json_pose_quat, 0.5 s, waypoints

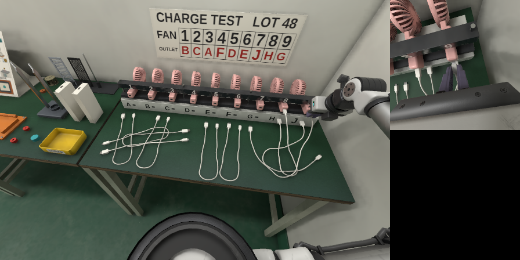R 717 -474 881, 50 -9 -86, -18 -98 0, 11. Base. Camera 248 -3 1345, 66 -2 -75, -4 -100 0
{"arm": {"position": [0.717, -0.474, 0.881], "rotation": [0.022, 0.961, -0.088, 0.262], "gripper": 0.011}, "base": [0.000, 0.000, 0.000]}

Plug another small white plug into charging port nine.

{"arm": {"position": [0.731, -0.476, 0.881], "rotation": [0.023, 0.960, -0.094, 0.262], "gripper": 0.000}}
